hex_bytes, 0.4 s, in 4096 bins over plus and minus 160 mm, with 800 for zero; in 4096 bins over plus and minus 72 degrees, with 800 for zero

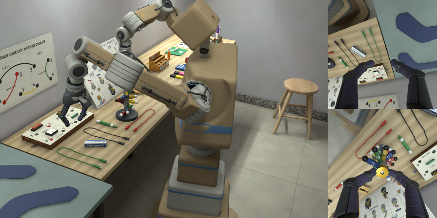R -163 704 1547, 0 100 0, -94 0 -35, 23, tips 0 -20 145, 0 19 145. L -312 669 1093, -15 98 13, -65 0 -76, 38, tips 0 28 146, 0 -27 147. Base. Camera 910, 2 49 87, 100 -3 0

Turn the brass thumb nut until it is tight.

7FE8058017F57FCAB8BEA8006FB85280095587E800800800800800800B2F800800800800800800800800800
